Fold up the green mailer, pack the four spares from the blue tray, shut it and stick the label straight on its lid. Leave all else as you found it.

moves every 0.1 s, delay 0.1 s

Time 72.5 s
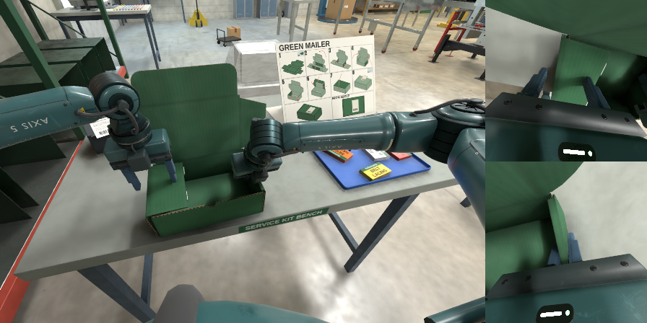C542 R504604352487590542596501528009e584544317 L449592334499600508596499527068e394534280

L493528503506500503500
L492527503506499503489
L495522504507499502500
L496517504507500502460
L497511502507500502460
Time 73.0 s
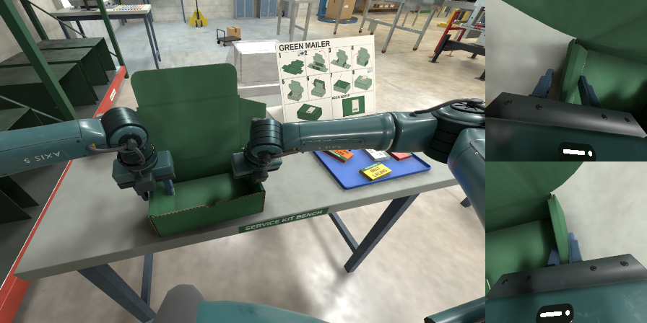C542 R504604352487590542596501527009e585544317 L447604336495598520596499527040e392539278

L498505502507500503460
L495504501507499504500
L493504501507499504500
L495504502507500505500
L498505503508500505500
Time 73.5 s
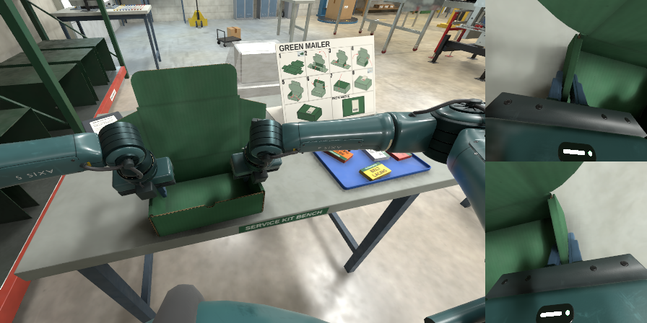C542 R504604352487589543596501527009e584544317 L446603336491594533596499527009e390539276

L501504503509500503500
L501504503509500502500
L501504503507500502500
hold
hold
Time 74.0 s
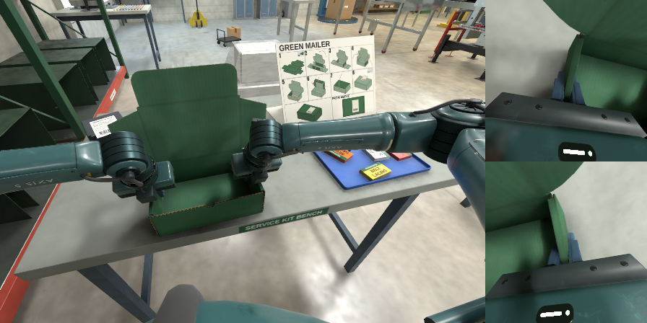C542 R504604352487589543596501527009e584544317 L446603337488591539596500527009e390539276

L502504502504500501507
L502505502
L502507501
L502510501
L502513501
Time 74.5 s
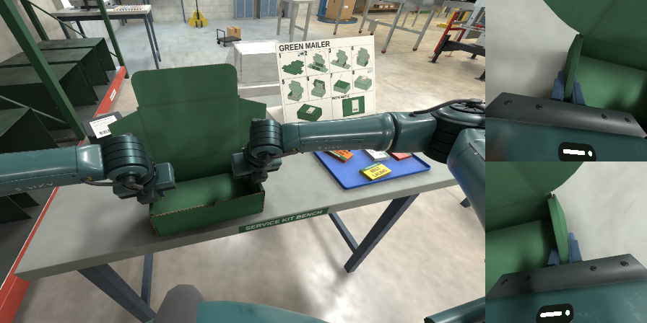C542 R504604352487589543596501527009e584545317 L446603337487590543596501527009e390539276

L502515501
L502518500500500499507
L502519500
L502515500
hold
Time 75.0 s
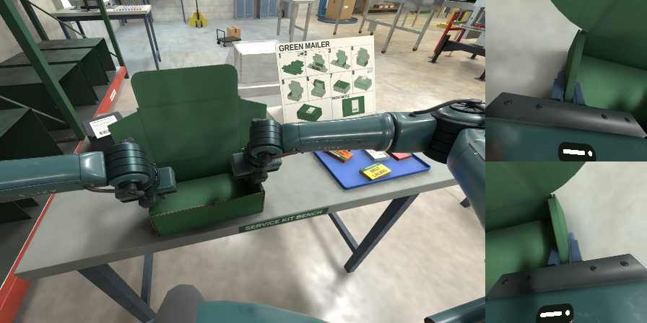C542 R504604352487589543596501527009e584545317 L446606337487589544596501527010e390541276

hold
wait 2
R511501502 L512504503499500499500e509499508
R521495505 L523498505e517496515
R529494507 L530497507
R529495507 L530498507
